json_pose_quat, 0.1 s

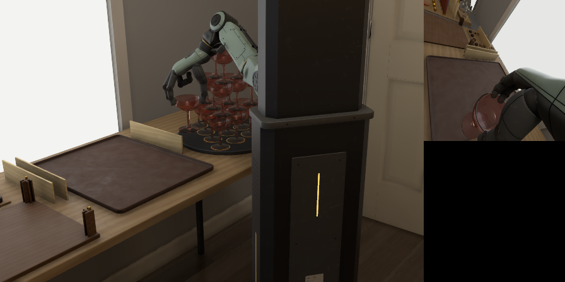R 447 191 1020, 0 0 -100, 21 98 0, 75, tips 20 8 149, 31 102 150, 8 102 150, -13 51 68. Camera -1223 453 1509, 92 -19 -35, -21 -98 -3
{"arm": {"position": [0.447, 0.191, 1.020], "rotation": [0.001, 0.105, 0.994, 0.001], "gripper": 0.075, "thumb": [0.020, 0.008, 0.149], "index": [0.031, 0.102, 0.150], "middle": [0.008, 0.102, 0.150], "ring": [-0.013, 0.051, 0.068]}}

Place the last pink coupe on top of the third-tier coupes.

{"arm": {"position": [0.482, 0.190, 1.062], "rotation": [0.001, 0.157, 0.988, 0.002], "gripper": 0.061, "thumb": [0.020, 0.021, 0.149], "index": [0.030, 0.096, 0.150], "middle": [0.008, 0.095, 0.149]}}
